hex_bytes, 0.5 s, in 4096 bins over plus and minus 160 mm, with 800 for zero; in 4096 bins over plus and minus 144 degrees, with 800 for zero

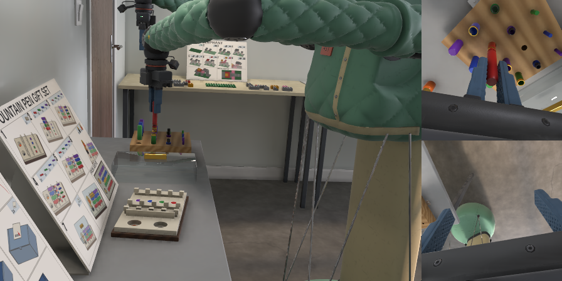R -248 117 1819, 0 100 0, -8 0 100, 110. L -158 283 1456, 0 100 0, 65 0 -76, 14. Camera 422, 1 25 97, 100 -5 0

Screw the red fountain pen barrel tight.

8018078048008008000008067F88097FD7FEB32FFF
